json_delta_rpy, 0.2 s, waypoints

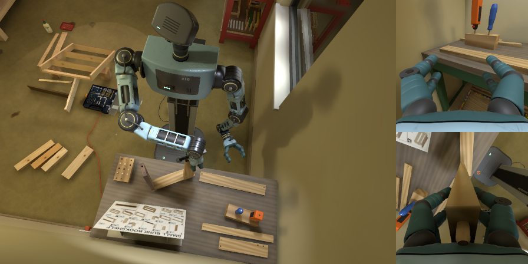R 392 134 328, 0 1 -100, -87 -49 0, 30, tips 18 -23 131, 19 23 132, -19 23 131, -19 -23 131. L 233 404 48, 87 50 -2, 49 -87 -2, 84, tips 19 50 131, 19 -51 131, -19 -50 131, -19 50 131. Base. Camera 725 114 1441, -41 1 -91, -15 99 8

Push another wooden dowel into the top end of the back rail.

{"right": {"position": {"x": 0.0, "y": -1.0, "z": 9.2}, "rotation": {"roll": -0.2, "pitch": 0.0, "yaw": 0.0}, "thumb": {"thumb_x": 0.0, "thumb_y": -0.1, "thumb_z": 0.0}, "index": {"index_x": 0.0, "index_y": 0.5, "index_z": 0.0}, "middle": {"middle_x": 0.0, "middle_y": 0.1, "middle_z": -0.1}, "ring": {"ring_x": 0.0, "ring_y": -0.1, "ring_z": -0.1}}, "left": {"position": {"x": 1.5, "y": 0.7, "z": -0.4}, "rotation": {"roll": 0.0, "pitch": 0.1, "yaw": 0.0}, "grip": 0.75, "thumb": {"thumb_x": 0.1, "thumb_y": 0.9, "thumb_z": 0.5}, "index": {"index_x": 0.0, "index_y": 0.4, "index_z": 0.0}, "middle": {"middle_x": 0.0, "middle_y": 0.4, "middle_z": 0.0}}}
